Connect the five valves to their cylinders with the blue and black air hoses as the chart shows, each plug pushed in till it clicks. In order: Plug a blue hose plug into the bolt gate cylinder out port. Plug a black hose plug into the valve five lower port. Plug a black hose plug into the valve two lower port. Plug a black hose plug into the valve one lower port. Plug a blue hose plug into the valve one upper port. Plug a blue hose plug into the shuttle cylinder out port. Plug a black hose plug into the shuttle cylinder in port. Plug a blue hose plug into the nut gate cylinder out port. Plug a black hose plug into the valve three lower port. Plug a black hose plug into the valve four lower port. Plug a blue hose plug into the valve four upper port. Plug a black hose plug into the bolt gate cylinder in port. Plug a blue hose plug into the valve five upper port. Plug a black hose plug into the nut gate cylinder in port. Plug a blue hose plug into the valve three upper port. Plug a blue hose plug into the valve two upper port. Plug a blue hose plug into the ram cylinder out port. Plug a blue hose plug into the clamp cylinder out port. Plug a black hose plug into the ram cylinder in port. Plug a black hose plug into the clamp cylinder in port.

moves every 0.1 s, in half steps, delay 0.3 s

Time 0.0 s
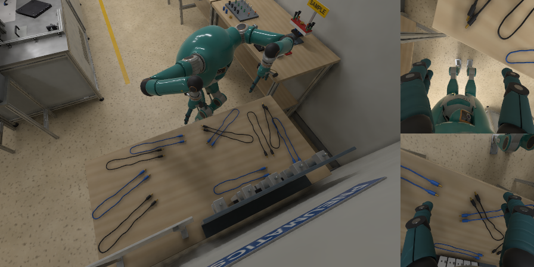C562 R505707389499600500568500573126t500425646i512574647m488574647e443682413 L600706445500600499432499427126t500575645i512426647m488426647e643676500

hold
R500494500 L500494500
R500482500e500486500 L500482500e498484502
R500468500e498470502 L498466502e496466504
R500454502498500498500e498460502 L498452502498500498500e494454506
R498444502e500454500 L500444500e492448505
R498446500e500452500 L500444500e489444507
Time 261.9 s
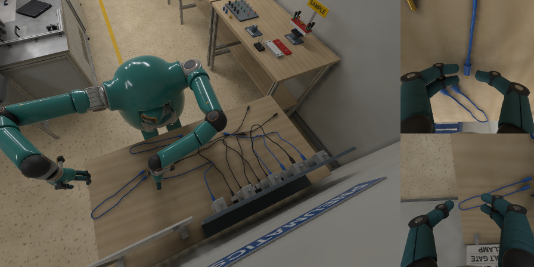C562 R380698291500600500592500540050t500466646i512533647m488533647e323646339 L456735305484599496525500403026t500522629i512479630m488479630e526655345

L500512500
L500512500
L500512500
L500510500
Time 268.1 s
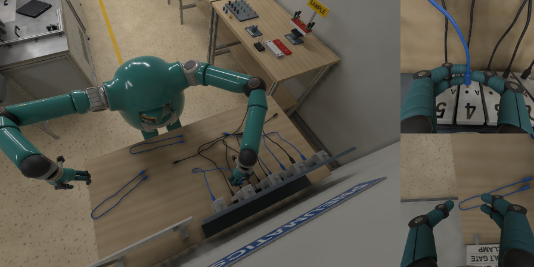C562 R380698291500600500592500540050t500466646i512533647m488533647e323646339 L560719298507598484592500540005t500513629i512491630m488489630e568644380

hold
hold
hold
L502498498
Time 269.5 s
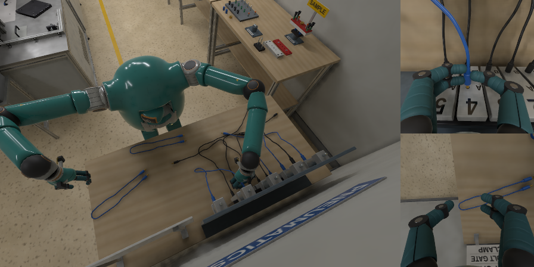C562 R380698291500600500592500540050t500466646i512533647m488533647e323646339 L562719295506598483593500536005t500513629i512491630m488489630e567646378

L507498486
L507500486
L507498484
L507498482
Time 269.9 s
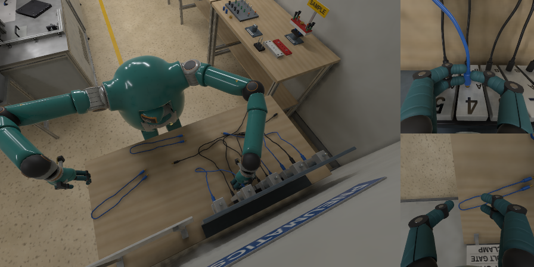C562 R380698291500600500592500540050t500466646i512533647m488533647e323646339 L562719294506598483593500536005t500513629i512491630m488489631e566646376

L509500481
L509500481
L509500479
L502502496500500500500
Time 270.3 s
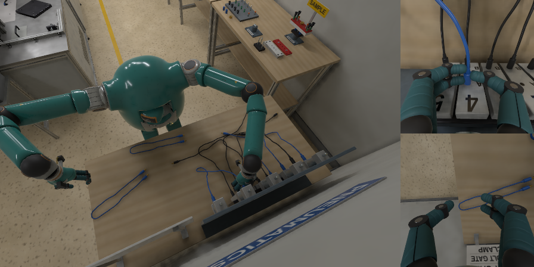C562 R380698291500600500592500540050t500466646i512533647m488533647e323646339 L563719292506598484593500536005t500513629i512491630m488489631e566647375

L500502498498500500500
hold
hold
hold
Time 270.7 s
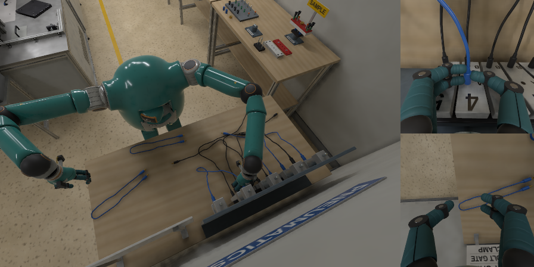C562 R380698291500600500592500540050t500466646i512533647m488533647e323646339 L563718292506598484593500536005t500513629i512491630m488489631e565647375

hold
L500500500
L498500502
L498500502
hold
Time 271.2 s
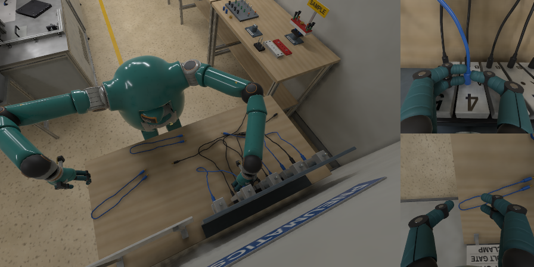C562 R380698291500600500592500540050t500466646i512533647m488533647e323646339 L563719292506598483593500536005t500513629i512491630m488489630e566647375

hold
Lt500488492i500509495m500511494
L500500500t500496497i500501498m500503497
Lt500505499i500491500m500493499
L500494502t500509501i500489501m500490500
L495476508t500510502i500488501m500489501
L491454513t500506501i500494501m500494501
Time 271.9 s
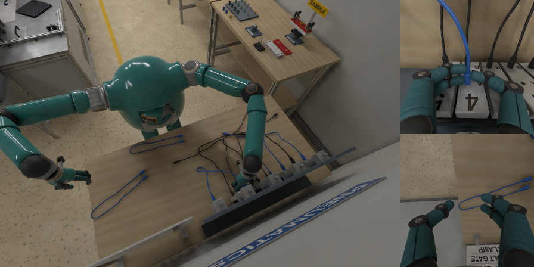C562 R380698291500600500592500540050t500466646i512533647m488533647e323646339 L563718292506598483593501536006t500513629i512491630m488489631e566647375

L474436522500508500500t500502500
L456426527500518500500
L440414530500530500500t500499500e500454526
L428410531502538500500e494450524
